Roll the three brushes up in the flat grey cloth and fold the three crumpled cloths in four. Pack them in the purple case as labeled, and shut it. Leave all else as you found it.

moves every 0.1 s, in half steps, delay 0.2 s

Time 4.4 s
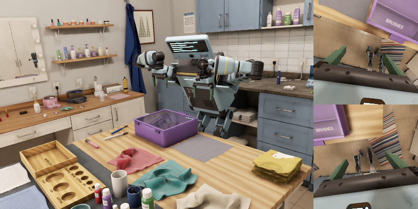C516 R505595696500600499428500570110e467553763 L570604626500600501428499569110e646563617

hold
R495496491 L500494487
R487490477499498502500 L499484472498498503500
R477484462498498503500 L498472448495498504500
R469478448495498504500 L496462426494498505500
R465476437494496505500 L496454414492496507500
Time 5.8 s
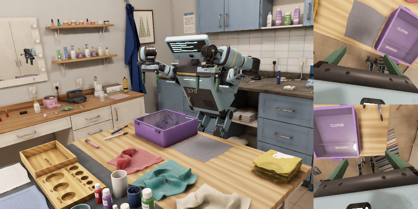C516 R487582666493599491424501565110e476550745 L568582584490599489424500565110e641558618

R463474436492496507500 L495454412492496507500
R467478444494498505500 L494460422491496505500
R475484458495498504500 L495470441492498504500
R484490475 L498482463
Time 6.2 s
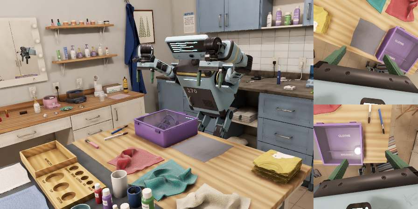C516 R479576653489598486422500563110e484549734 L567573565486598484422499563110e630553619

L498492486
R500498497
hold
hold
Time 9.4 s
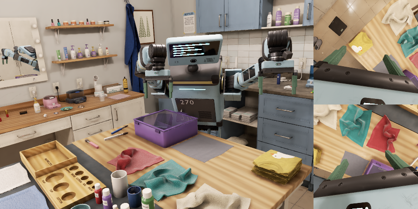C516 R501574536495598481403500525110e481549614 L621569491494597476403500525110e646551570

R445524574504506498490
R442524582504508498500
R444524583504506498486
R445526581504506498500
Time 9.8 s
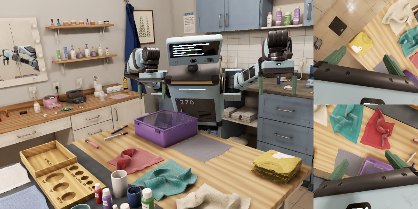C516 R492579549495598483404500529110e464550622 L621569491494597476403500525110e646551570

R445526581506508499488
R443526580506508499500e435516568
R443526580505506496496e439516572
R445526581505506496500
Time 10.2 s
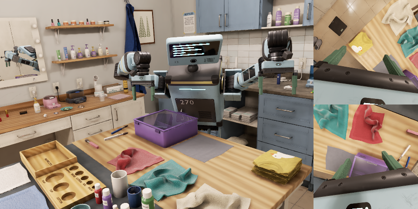C516 R480584566495599486406500534092e446554635 L621569491494597476403500525110e646551570

R443524580506506499496
R443524580506506499500
R443524580504508498496
R445526581504508498500
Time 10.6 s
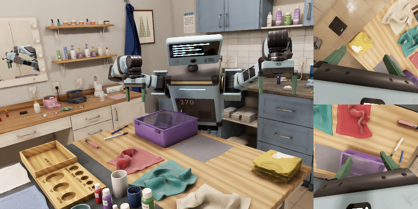C516 R468590584496599489407501538084e434558651 L621569491494597476403500525110e646551570

R445526581506506499496e470528581
R443526580506506499500e476528583
R443524580504506498496
R443526580504506498500
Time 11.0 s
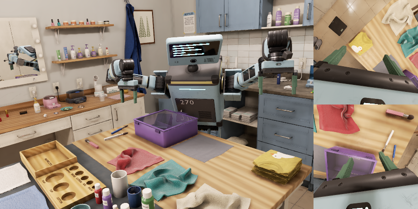C516 R456596601497600492410501543076e426566669 L621569491494597476403500525110e646551570

R444526578506506499496
R448532576506508499500
R451540573506508499494
R456548570504506498500
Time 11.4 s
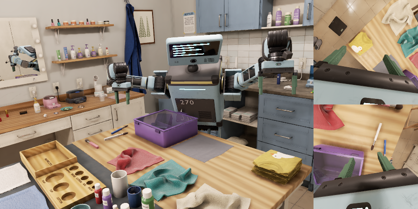C516 R444601618498600495412500547068e422574687 L621569491494597476403500525110e646551570

R460554565504506498493
R465564559504506498500
R470572555503506500493
R471578554503506500500
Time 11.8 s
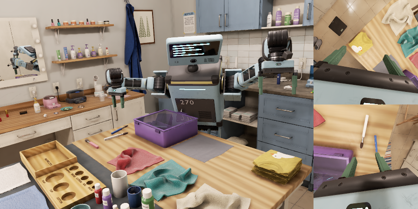C516 R433614635499600498414500552055e425586708 L621569491494597476403500525110e646551570

R474576550501506498497e526534561
R478564541501506498500e523528548
R485546529e517518533
R492522514502502501500e508506516
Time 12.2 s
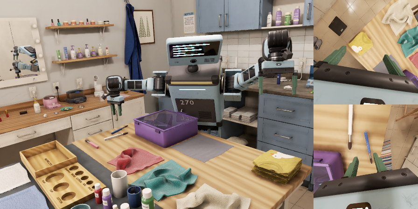C516 R428629644500600499416501555045e428591719 L621570491494597476403500525110e645551570

R498508506e502502504
Re500502500
hold
hold
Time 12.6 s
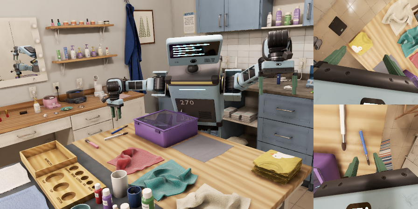C516 R427633647500600500417500556045e431594723 L621569491494597476403500525110e645551570

R503538500500500500495
R506576499498500499491
R506592502
R506584502e505508504
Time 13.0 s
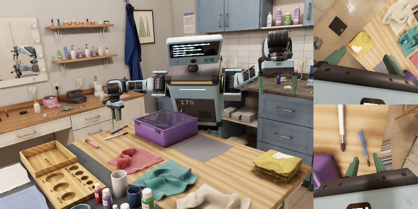C516 R427639647500600500417500556036e431594723 L621569491494597476403500525110e646551570

R504552501e502506501
hold
R500502500
hold
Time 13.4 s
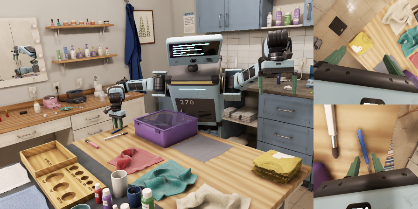C516 R428653647500600500417500556036e432595725 L621569491494597476403500525110e646551570

hold
R499502502
R499504502
R500506500
R500508500
R500508500
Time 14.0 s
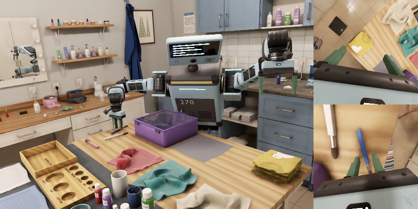C516 R428653647500600499417500556036e432595725 L621569491494597476403500525110e646551570

R500506500
R500504500
R500506500
R500506500
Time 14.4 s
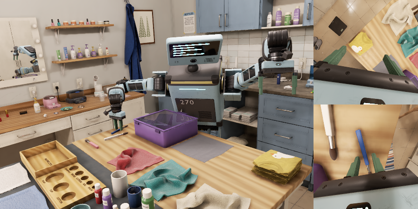C516 R428655648500600500417500556036e432595725 L621569491494597476403500525110e646551570

R500506500
R502506501
R502508501
R500508500
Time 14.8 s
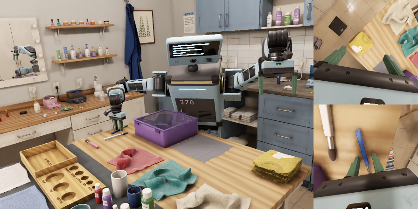C516 R428656648500600499417501556036e432595725 L621569491494597476403500525110e646551570

R500500500
hold
hold
hold
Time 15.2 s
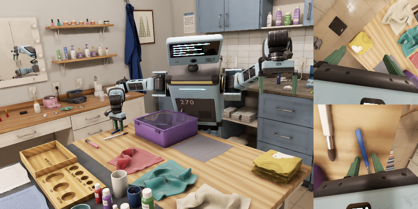C516 R428657648500600499417500556036e432594725 L621569491494597476403500525110e646551570

hold
hold
R500498500503502500500
R498496499
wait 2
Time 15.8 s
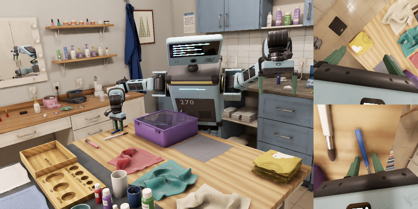C516 R428656648500600501418500557036e431594724 L621569491494597476403500525110e646551570

hold
R500500500500500500496
hold
R500500500500500500496
R500500500500500500496
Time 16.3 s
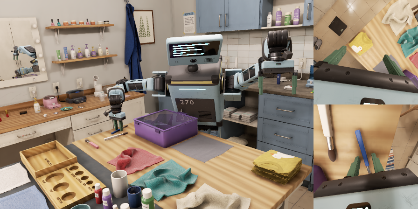C516 R428656647500600501418500557032e431594724 L621569491494597476403500525110e646551570

hold
R500500500500500500496
hold
R500500500500500500496
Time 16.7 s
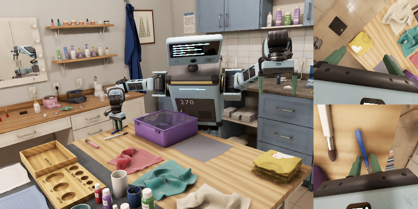C516 R428656647500600501418500557024e431594724 L621569491494597476403500525110e646551570

hold
R500500500500500500496
hold
R500500500500500500496
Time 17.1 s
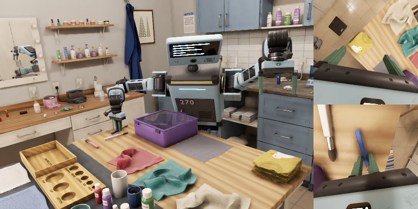C516 R428656647500600501418500557016e431594724 L621569491494597476403500525110e646551570

hold
R500500500500500500497
hold
R500500500500500500497
R500500500500500500497
R500500500500500500497
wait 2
R500478500500502500497
R502454501500504500500
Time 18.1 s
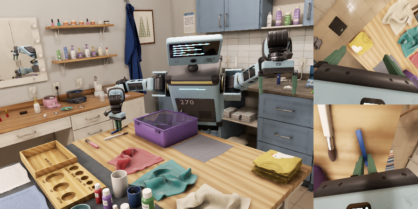C516 R428656647500600501418500557012e431594724 L621569491494597476403500525110e646551570

R503428500499506502500
R504410495499510502500
R510406487500518500500e489496481
R519410479500526500500e483492467
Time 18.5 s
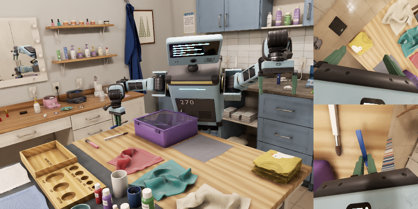C516 R428644647500600500420500560012e432594725 L621569491494597476403500525110e646551570

R525416471500532500500
R531426463500534500500
R541442456501536498500
R552456449500534500500
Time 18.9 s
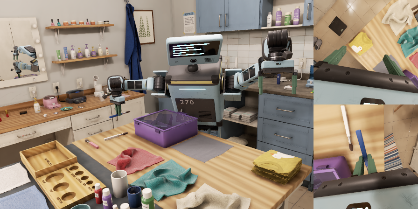C516 R433625643500600500434500575012e429592719 L621569491494597476403500525110e646551570

R564474443500532500500
R572488439500532500500
R576498435500534500500
R577500433498532499500e494462410
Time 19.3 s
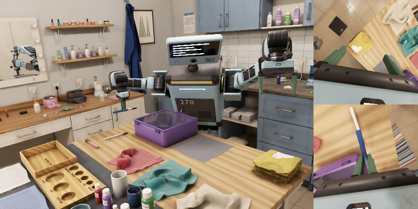C516 R445617631500600500454500589012e424584705 L621569491494597476403500525110e646551570

R579500434498532499500e501458407
R577498433500532500500e506458404
R577500433500532500500
R579500434498532499500
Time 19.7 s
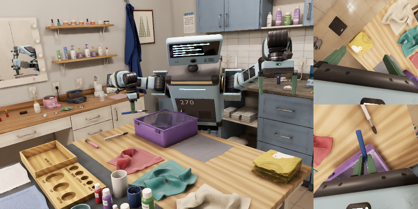C516 R462617617499600500477500597012e422576685 L621569491494597476403500525110e646551570

R579500434498534499500
R577500433498532499500e536468404
R578500432498532499500
R579500434500532500500
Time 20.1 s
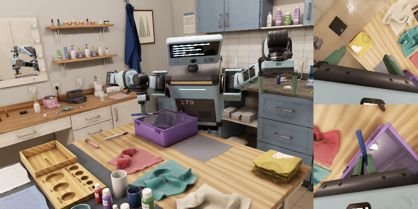C516 R481617601500600500504500600012e428567657 L621569491494597476403500525110e646551570

R579500434500532500500
R577500433498532499500e561480418
R577500433498532499500e563482425
R579500434499532502500e570486425
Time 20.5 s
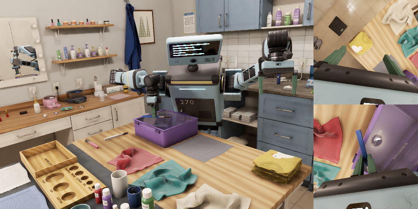C516 R495617588500600500525500597012e437564642 L621569491494597476403500525110e646551570

R579500434499532502500e574488431
R579500434498532499500e577492436
R577502436498532499500e581494441
R579508440500530500500
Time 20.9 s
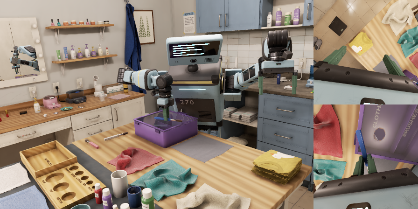C516 R512617574500600500547500588012e452560626 L621569491494597476403500525110e646551570

R580518448500528500500
R581530457497526500500
R583540465497522500500
R582544472498520499500
